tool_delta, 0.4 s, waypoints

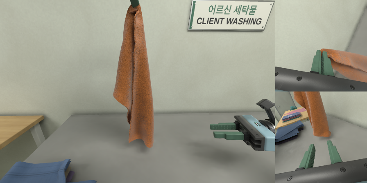R 275 253 293, -91 26 31, 32 -1 95, 32. L -10 -140 347, 29 40 87, 21 86 -46, 3. Base. Head 0 20. Camera 420, 0 34 94, 100 0 0

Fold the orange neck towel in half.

R500500500 L500500500500500500497 B500500500 E501501
